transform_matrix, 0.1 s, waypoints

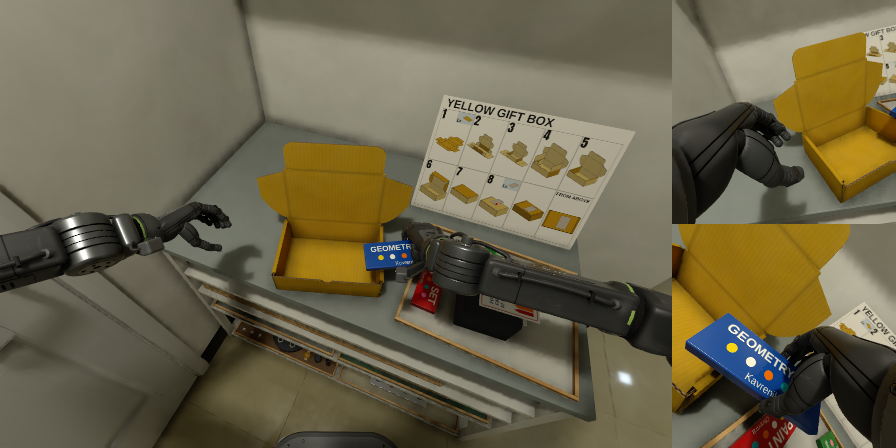R 489 -156 881, 19 2 -98, 98 9 20, 53, tips 13 5 105, 18 70 105, 3 71 105, -11 71 102, -23 67 91. L 473 220 960, 9 -54 -84, -97 13 -19, 35, tips 13 -15 105, 18 -63 105, 3 -63 105, -10 -64 102, -23 -66 92. Base. Camera 129 1 1420, 63 0 -78, 0 -100 0
right matrix: -0.093 0.977 0.194 0.489 0.996 0.090 0.022 -0.156 0.004 0.195 -0.981 0.881; gripper: 0.053; thumb: 0.013 0.005 0.105; index: 0.018 0.070 0.105; middle: 0.003 0.071 0.105; ring: -0.011 0.071 0.102; little: -0.023 0.067 0.091
left matrix: -0.215 -0.972 0.092 0.473 -0.833 0.133 -0.537 0.220 0.510 -0.192 -0.839 0.960; gripper: 0.035; thumb: 0.013 -0.015 0.105; index: 0.018 -0.063 0.105; middle: 0.003 -0.063 0.105; ring: -0.010 -0.064 0.102; little: -0.023 -0.066 0.092
base: 0.000 0.000 0.000

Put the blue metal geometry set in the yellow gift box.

right matrix: 0.040 0.980 0.193 0.510 0.999 -0.041 -0.002 -0.052 0.006 0.193 -0.981 0.870; gripper: 0.038; thumb: 0.013 0.030 0.102; index: 0.017 0.057 0.104; middle: 0.003 0.063 0.104; ring: -0.010 0.067 0.102
left matrix: -0.215 -0.972 0.092 0.473 -0.833 0.133 -0.537 0.219 0.510 -0.192 -0.839 0.960; gripper: 0.036; middle: 0.003 -0.064 0.105; ring: -0.010 -0.063 0.102
